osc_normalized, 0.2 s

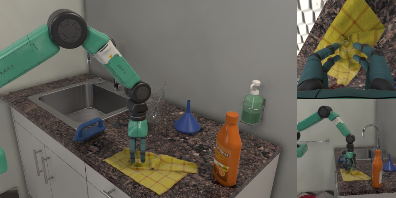R 568 -187 39, -5 -5 -100, 67 74 -7, 34, tips 18 -25 147, 18 25 147, -18 25 147, -18 -25 147. Camera 8 -855 636, 62 68 -39, 74 -67 1

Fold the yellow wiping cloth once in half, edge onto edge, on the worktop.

[0.003, 0.002, -0.072, 0.000, 0.001, 0.007, 0.45, 0.000, 0.000, 0.000, 0.000, 0.000, 0.000, 0.000, 0.000, 0.000, 0.000, 0.000, 0.000]
